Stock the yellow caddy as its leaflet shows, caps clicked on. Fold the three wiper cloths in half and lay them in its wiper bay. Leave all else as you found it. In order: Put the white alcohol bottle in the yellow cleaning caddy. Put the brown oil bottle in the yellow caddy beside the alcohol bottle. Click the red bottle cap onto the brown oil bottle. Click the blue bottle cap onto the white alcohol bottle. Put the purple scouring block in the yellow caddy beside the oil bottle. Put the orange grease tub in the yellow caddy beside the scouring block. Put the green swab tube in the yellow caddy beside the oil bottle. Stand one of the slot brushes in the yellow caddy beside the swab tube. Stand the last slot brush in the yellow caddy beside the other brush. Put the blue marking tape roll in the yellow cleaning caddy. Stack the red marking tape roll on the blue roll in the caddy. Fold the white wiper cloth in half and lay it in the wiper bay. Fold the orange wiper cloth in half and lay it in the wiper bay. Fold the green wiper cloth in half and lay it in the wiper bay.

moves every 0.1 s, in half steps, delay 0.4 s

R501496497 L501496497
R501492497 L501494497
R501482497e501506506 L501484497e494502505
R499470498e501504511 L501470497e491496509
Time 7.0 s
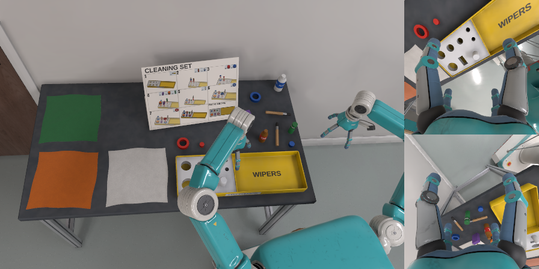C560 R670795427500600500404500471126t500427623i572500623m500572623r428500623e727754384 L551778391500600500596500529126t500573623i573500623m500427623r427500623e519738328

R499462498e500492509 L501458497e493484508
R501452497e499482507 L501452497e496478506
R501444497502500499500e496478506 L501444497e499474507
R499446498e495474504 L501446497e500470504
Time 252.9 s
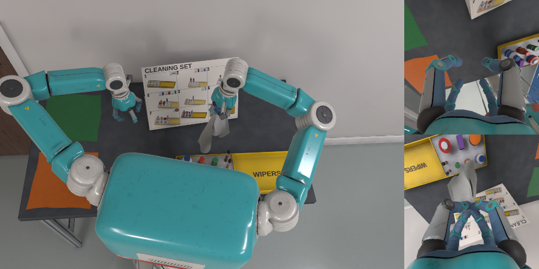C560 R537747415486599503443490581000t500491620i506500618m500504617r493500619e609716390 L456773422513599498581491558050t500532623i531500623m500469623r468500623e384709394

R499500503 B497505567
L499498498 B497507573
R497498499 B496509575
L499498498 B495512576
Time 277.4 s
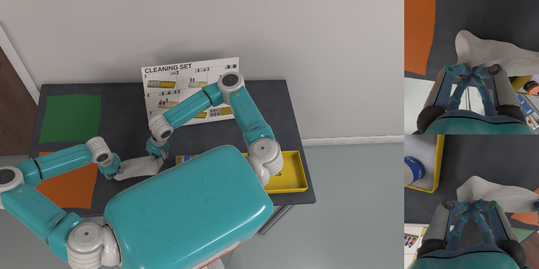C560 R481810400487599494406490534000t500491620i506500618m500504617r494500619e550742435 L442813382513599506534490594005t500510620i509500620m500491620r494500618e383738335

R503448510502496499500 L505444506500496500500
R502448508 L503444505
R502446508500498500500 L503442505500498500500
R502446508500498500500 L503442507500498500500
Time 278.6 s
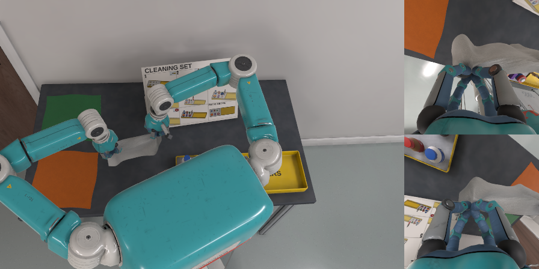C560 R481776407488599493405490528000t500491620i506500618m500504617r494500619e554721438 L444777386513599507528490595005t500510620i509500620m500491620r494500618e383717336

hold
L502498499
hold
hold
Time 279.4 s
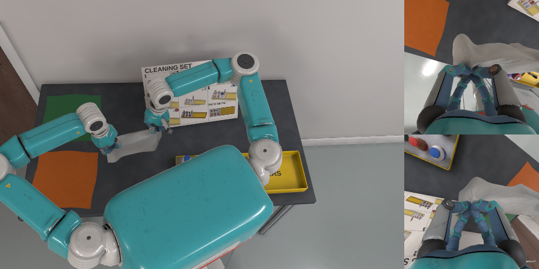C560 R481771408488599493404490528000t500491620i506500618m500504617r494500619e555718437 L444771387512599507527490596005t500510620i509500620m500491620r494500618e384714336

hold
hold
hold
R498498496 L502498499
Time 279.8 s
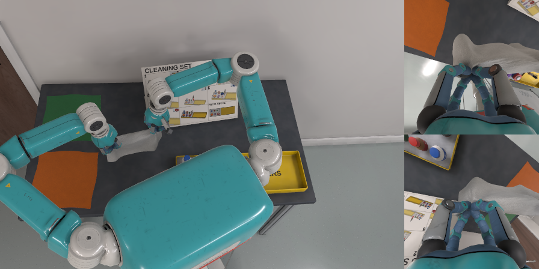C560 R481771408488599493404490528000t500491620i506500618m500504617r494500619e555718437 L444771387512599507527490596005t500510620i509500620m500491620r494500618e384714336

L504498500
R496498497 L505496502
R496496497 L505496502
R498496496
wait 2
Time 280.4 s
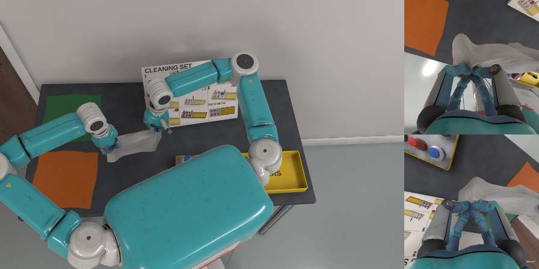C560 R481771408488599493404490528000t500491620i506500618m500504617r494500619e554718437 L445771387513599507527490596005t500510620i509500620m500491620r494500618e384714337

hold
hold
B500500498
B500500492
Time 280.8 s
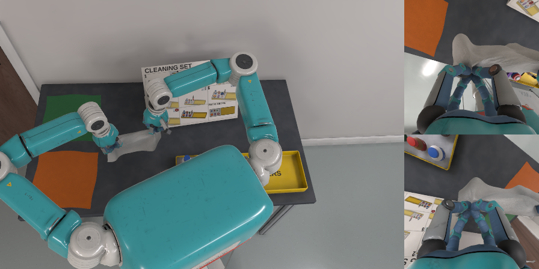C560 R480771407488599493404490528000t500491620i506500618m500504617r494500619e553718437 L445771388512599507527490596005t500510620i509500620m500491620r494500618e384714337

B500500481
B500500471
L504496498 B500499462
R502498499 B500497455
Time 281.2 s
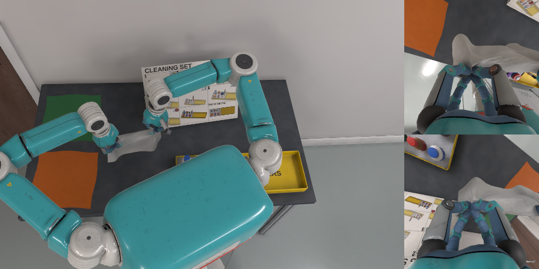C560 R480771407488599493404490528000t500491620i506500618m500504617r494500619e554718437 L445771388512599507527490596005t500510620i509500620m500491620r494500618e384714337

Li476500483 B500496448
L501500502 B500494441
R502498499 B500493435
L502498499 B500490431
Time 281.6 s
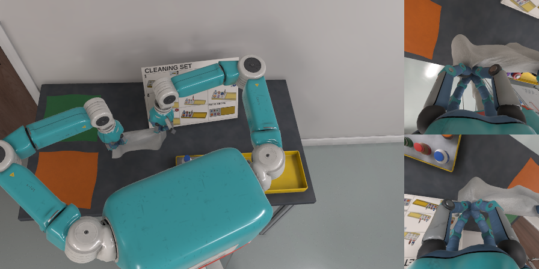C560 R487771409487599494407490535000t500491620i506500618m500504617r493500619e562718433 L450771392513599506534490593005t500510620i509500620m500491620r494500618e385714347

B500488429
B499485428
B499482428
R502498499 B499479426
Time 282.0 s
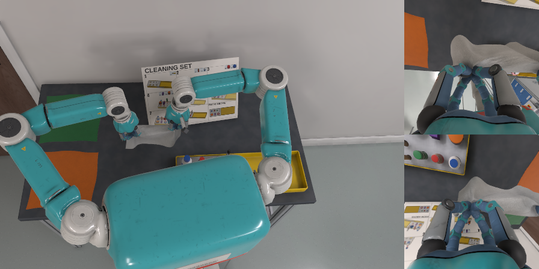C560 R501771412487599497415490551000t500491620i506500618m500504617r493500619e580718423 L463771402514599504550490586005t500510620i509500620m500491620r494500618e391714369

L502498499 B499476427
B499474429
B499471428
B501468430
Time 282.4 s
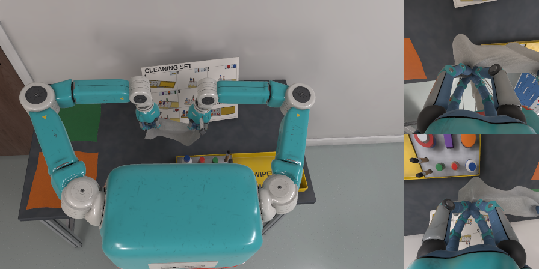C560 R521771413486599500429490569000t500491620i505500618m500504617r493500619e599718405 L481771412514599500569490572005t500510620i509500620m500491620r495500618e403714396

B502466431
L503498501 B504464440
B505462452
B506459468
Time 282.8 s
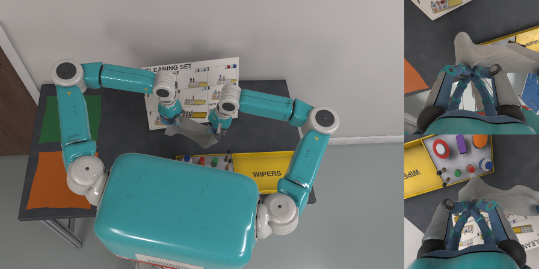C560 R538771409486599503445490583000t500491620i505500618m500504617r493500619e613718384 L499771417514599497583490555005t500510620i509500620m500491620r495500618e420714418

R498498501 B506457484
B505456490
L496496497 B504455497
hold
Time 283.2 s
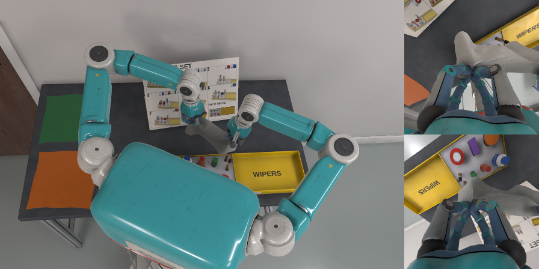C560 R555771401487599506464490593000t500491620i505500618m500504617r493500619e623718361 L518771417513599494593490536005t500510620i509500620m500491620r495500618e441714436

R496496497
hold
R500498500
hold
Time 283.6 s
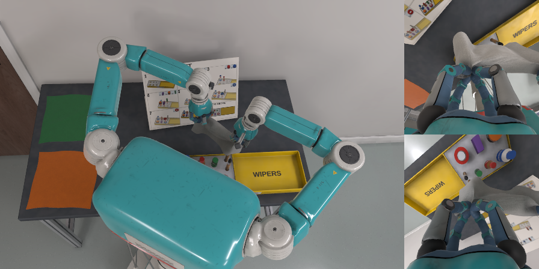C560 R559771400488599506469490595000t500491620i505500618m500504617r493500619e625718356 L524771419513599493594490531005t500510620i509500620m500491620r495500618e447714441

hold
hold
hold
B500500500
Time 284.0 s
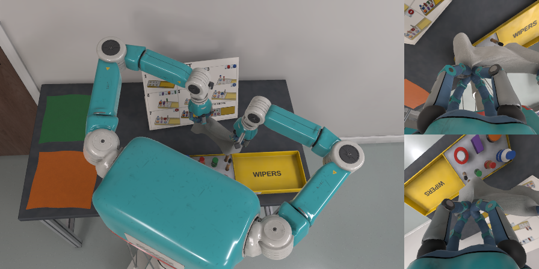C560 R559771401488599506469490595000t500491620i505500618m500504617r493500619e625718357 L523771419513599493594490532005t500510620i509500620m500491620r495500618e447714441

hold
hold
R496496497 L496496497
hold
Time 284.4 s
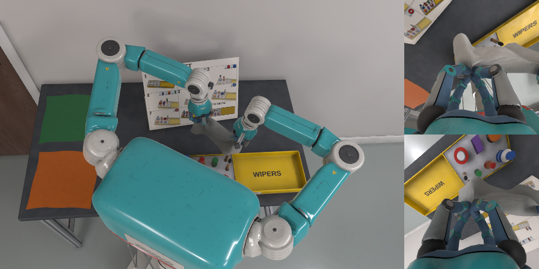C560 R559771401488599506469490595000t500491620i505500618m500504617r493500619e625718357 L523771419513599494594490532005t500510620i509500620m500491620r495500618e447714441

hold
hold
L501496497
R499498498
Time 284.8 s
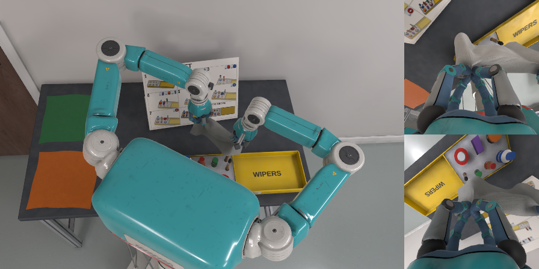C560 R559771400488599506469490595000t500491620i505500618m500504617r493500619e624718356 L523771418513599494594490531005t500510620i509500620m500491620r495500618e447714441

L500498500
hold
hold
hold
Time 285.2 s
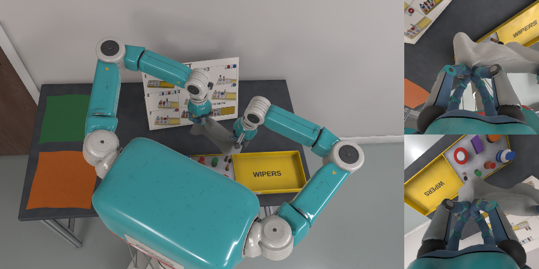C560 R559771401488599506469490595000t500491620i505500618m500504617r493500619e625718357 L523771419513599494594490532005t500510620i509500620m500491620r495500618e447714441

hold
hold
hold
hold
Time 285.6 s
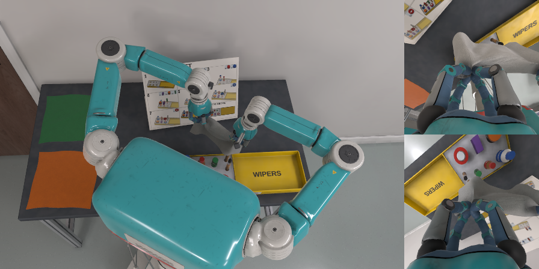C560 R559771401488599506469490595000t500491620i505500618m500504617r493500619e625718357 L523771419513599494594490532005t500510620i509500620m500491620r495500618e447714441

hold
hold
hold
hold
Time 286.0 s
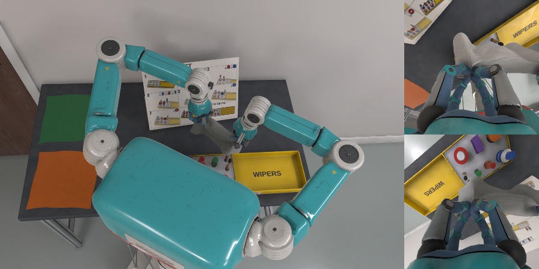C560 R559771401488599506469490595000t500491620i505500618m500504617r493500619e625718357 L523771419513599494594490532005t500510620i509500620m500491620r495500618e447714441

hold
hold
hold
hold
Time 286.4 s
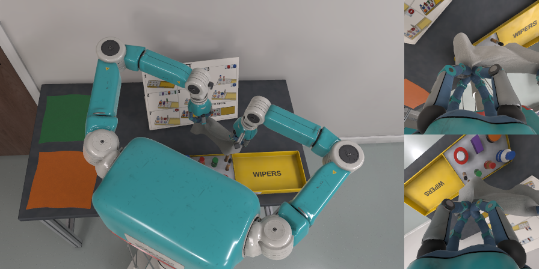C560 R559771401488599506469490595000t500491620i505500618m500504617r493500619e625718357 L523771419513599494594490532005t500510620i509500620m500491620r495500618e447714441

hold
hold
hold
hold
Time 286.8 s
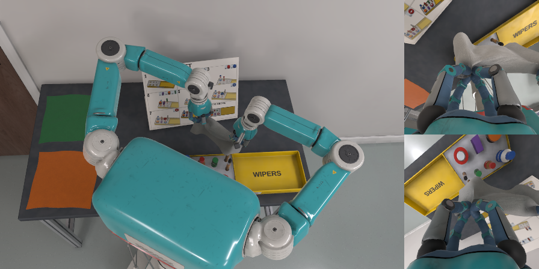C560 R559771401488599506469490595000t500491620i505500618m500504617r493500619e625718357 L523771419513599494594490532005t500510620i509500620m500491620r495500618e447714441

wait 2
B499500493
B498500478
R500496496 B496500460
L502496495 B495499450
R501498497 B495497451
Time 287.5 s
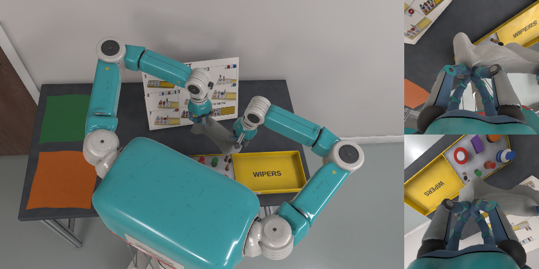C560 R559771401488599506469490595000t500491620i505500618m500504617r493500619e625718357 L523771419513599494594490532005t500510620i509500620m500491620r495500618e447714441

B496495462
B498494479
hold
L495498498
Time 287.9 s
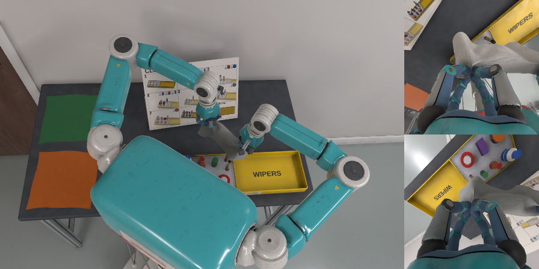C560 R565771393488599508480490597000t500491620i505500618m500504617r493500619e626718345 L532771415512599492597490521005t500510620i509500620m500491620r495500618e457714445

R496496497
hold
hold
hold
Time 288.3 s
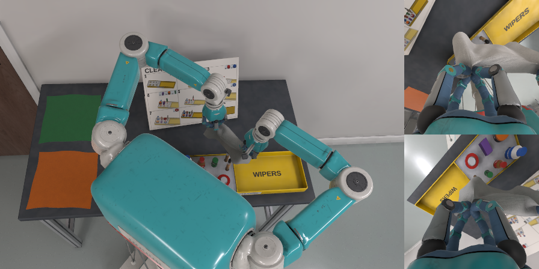C560 R568771390489599508485490598000t500491620i505500618m500504617r493500619e626718336 L536771413511599492598490516005t500510620i509500620m500491620r495500618e464714447

L499496498
hold
hold
B500500500
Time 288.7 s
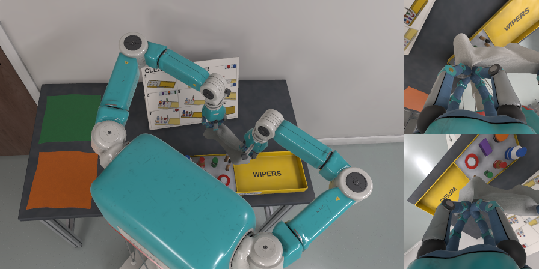C560 R568771390489599508485490598000t500491620i505500618m500504617r493500619e626718336 L535771413512599492598490516005t500510620i509500620m500491620r495500618e464714447

hold
hold
hold
hold
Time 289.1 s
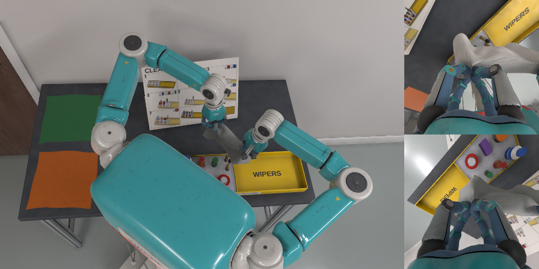C560 R568771390489599508485490598000t500491620i505500618m500504617r493500619e626718336 L535771413511599492598490516005t500510620i509500620m500491620r495500618e464714447

hold
hold
hold
hold
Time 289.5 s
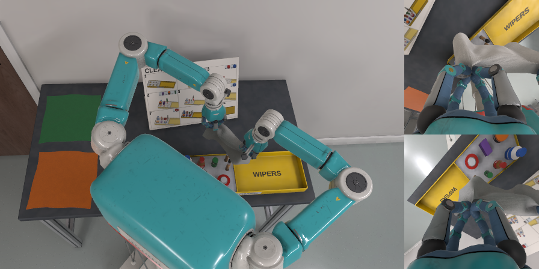C560 R568771390489599508485490598000t500491620i505500618m500504617r493500619e626718336 L535771413512599492598490516005t500510620i509500620m500491620r495500618e464714447

hold
hold
hold
hold
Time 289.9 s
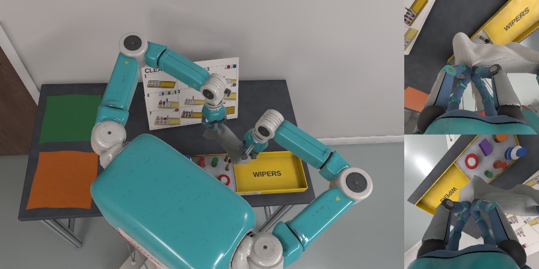C560 R568771390489599508485490598000t500491620i505500618m500504617r493500619e626718336 L535771413512599492598490516005t500510620i509500620m500491620r495500618e464714447

hold
hold
hold
hold
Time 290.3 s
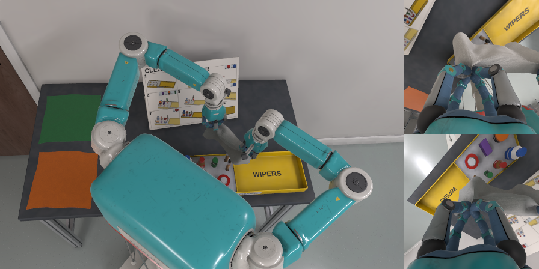C560 R568771390489599508485490598000t500491620i505500618m500504617r493500619e626718336 L535771413512599492598490516005t500510620i509500620m500491620r495500618e464714447

hold
hold
hold
R510498506500496500500 L509498500500496500500
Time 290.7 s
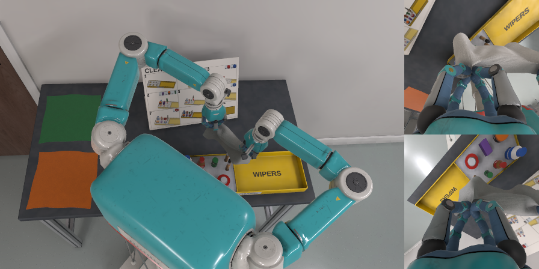C560 R568771390489599508485490598000t500491620i505500618m500504617r493500619e626718336 L535771413512599492598490516005t500510620i509500620m500491620r495500618e464714447

R523498516500490500500 L521498501500490500500
R539500526500484500500 L532500502500484500500
R549500532500480500500 L539500503500480500500
R552500535500478500500 L544500503500478500500
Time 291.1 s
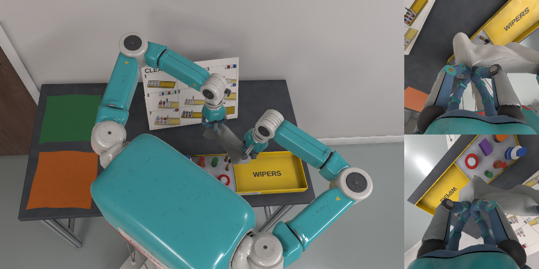C560 R568771390489599508484490598000t500491620i505500618m500504617r493500619e626718336 L536771413512599492598490516005t500510620i509500620m500491620r495500618e464714447

R552500535500476500500 L544500503502476499500
R551500536502476499500 L544500503502476499500
R551500537503478501500 L544500503500478500500
R553500536500478500500 L545500505500478500500
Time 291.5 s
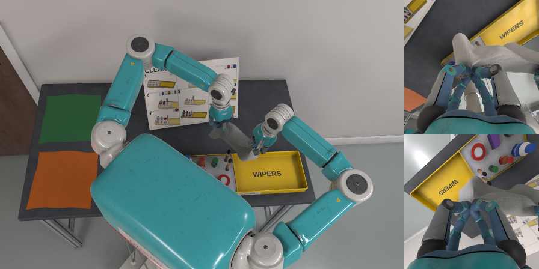C560 R577771396488599506472491596000t500491620i505500618m500504617r493500619e626720335 L543772414512599493595490529005t500509620i509500620m500491620r495500618e470714446

R552500535500476500500 L545500505502478499500
R551500536502476499500 L544500503502478499500
R552500535502478499500 L544500503500476500500
R553498536502478499500m500471469 L544500503500476500500
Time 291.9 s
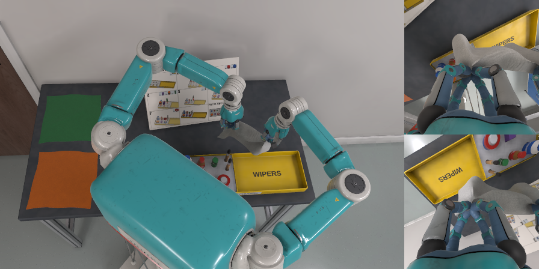C560 R589772404486599504456490589000t500491620i506500618m500504617r493500619e626722336 L553772416513599495589490545004t500509620i509500620m500492620r495500618e478715444

R553500536500476500500 L542500504500478500500
R551502536500476500500 L540502505502478499500m500523483
R548504535502478499500 L536508505502478499500
R542512531501480497500 L533516504499480498500
